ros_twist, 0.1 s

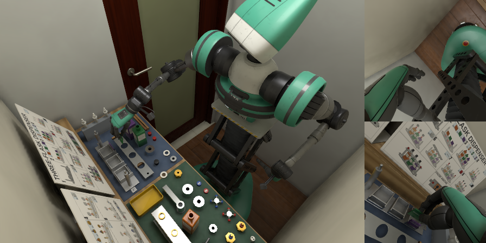R 480 -323 1024, 18 -15 -97, 98 -9 20, 0, tips 15 41 125, 24 54 125, 7 54 126, -10 43 56, -22 41 51. L 26 209 834, -37 -74 -56, 25 -66 71, 96, tips 15 12 123, 21 -106 124, 4 -106 125, -13 -107 122, -28 -104 102. Base. Camera 716 332 1846, -45 -47 -76, -72 70 0

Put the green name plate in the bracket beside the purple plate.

right_twist: {linear: {x: 0.085, y: 0.041, z: -0.176}, angular: {x: -0.07, y: -0.09, z: -0.02}}
right_gripper: {position: 0.000}
right_thumb: {thumb_x: 0.000, thumb_y: 0.000, thumb_z: 0.000}
right_index: {index_x: 0.000, index_y: 0.000, index_z: 0.000}
right_middle: {middle_x: 0.000, middle_y: 0.000, middle_z: 0.000}
right_ring: {ring_x: 0.000, ring_y: 0.000, ring_z: 0.000}
right_little: {little_x: 0.000, little_y: 0.000, little_z: 0.000}
left_twist: {linear: {x: 0.000, y: 0.000, z: 0.000}, angular: {x: 0.00, y: 0.00, z: 0.00}}
left_gripper: {position: 0.096}
left_thumb: {thumb_x: 0.000, thumb_y: 0.000, thumb_z: 0.000}
left_index: {index_x: 0.000, index_y: 0.000, index_z: 0.000}
left_middle: {middle_x: 0.000, middle_y: 0.000, middle_z: 0.000}
left_ring: {ring_x: 0.000, ring_y: 0.000, ring_z: 0.000}
left_little: {little_x: 0.000, little_y: 0.000, little_z: 0.000}
cmd_vel: {linear: {x: 0.000, y: 0.000}, angular: {z: 0.00}}
